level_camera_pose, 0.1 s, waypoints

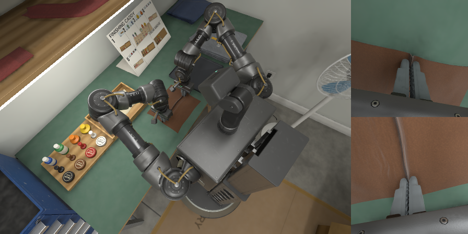R 15 945 638, 0 100 0, -82 0 57, 2. L -106 945 471, 0 100 0, -82 0 57, 4. Base. Camera 958, -4 89 45, 100 4 0
R504736410500600500418500557002 L474736368500600500418500557004 B500500500

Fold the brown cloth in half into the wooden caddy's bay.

R504737410500600501418500557000 L474737368500600500418500558000
